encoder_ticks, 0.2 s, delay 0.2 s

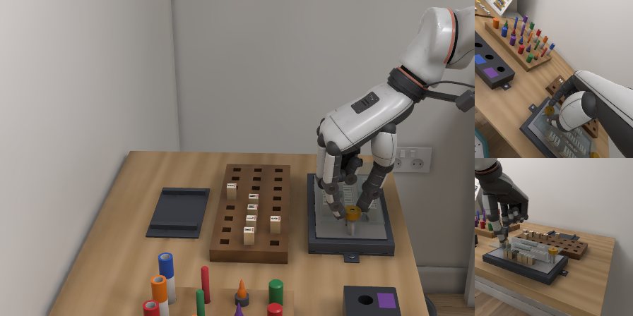R joints 64 -15 131 28 58 -99, 343 -294 79, 1 -1 -100, 99 -10 2, 8, tips 15 46 177, 27 88 179, 9 63 102, -14 58 92, -30 57 82. Torso joints 365. Base. Camera 781 586 642, -25 -86 -44, -96 28 -2
2779,1881,3543,2361,2708,927,8,15,46,177,27,88,179,9,63,102,-14,58,92,-30,57,82,365,0,0,2048

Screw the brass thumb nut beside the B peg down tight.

2779,1880,3544,2360,2708,927,14,22,40,177,22,93,179,9,63,102,-14,58,91,-30,57,82,365,0,0,2048
